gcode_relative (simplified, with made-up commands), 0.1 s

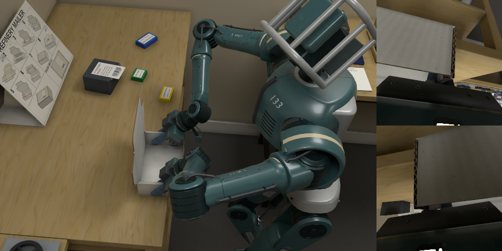R 467 -105 892, 70 -2 -72, -3 100 -5, 10. L 443 110 886, 62 1 -79, -2 100 -1, 9. Base. Camera 319 939 2050, 2 -70 -72, -100 -7 3

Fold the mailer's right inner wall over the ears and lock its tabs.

T1 G91 G1 X0.1 Y-0.2 Z-4.7 A0.0 B0.0 C0.0 S5.6
T2 G91 G1 X0.0 Y0.0 Z0.0 A0.0 B0.0 C0.0 S5.8
